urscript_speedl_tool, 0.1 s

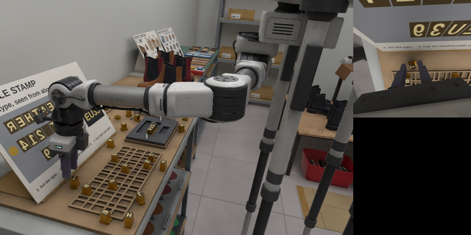R -263 434 572, -9 100 1, 6 0 100, 30. Base. Camera 502, 3 42 91, 100 -6 0

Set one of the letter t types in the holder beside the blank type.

speedl(in_tool([-0.027, -0.010, 0.033, 0.00, 0.00, -0.05]), a=5)
rq_move(185)
set_base([0.000, 0.000, 0.00])
